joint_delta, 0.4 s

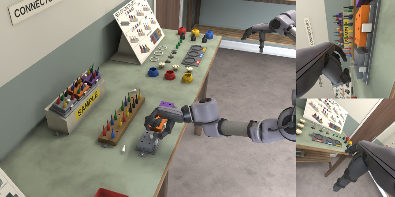R joints 0 -10 110 -11 -60 2, 514 -233 142, 23 0 -97, 97 -10 23, 96, tips 15 -12 123, 26 105 124, 5 106 125, -16 106 122, -40 102 103. L joints -15 22 79 -70 -44 54, 392 549 61, 4 84 -54, -96 -12 -26, 11, tips 15 -28 108, 23 -65 110, 5 -43 74, -11 -40 66, -27 -38 59. Torso joints 547. Base. Camera -255 1095 786, 64 -53 -56, -64 -77 0

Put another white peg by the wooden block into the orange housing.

L491580545806518467501t500500500i500500500m500500500r500500499l500500500 B500500500
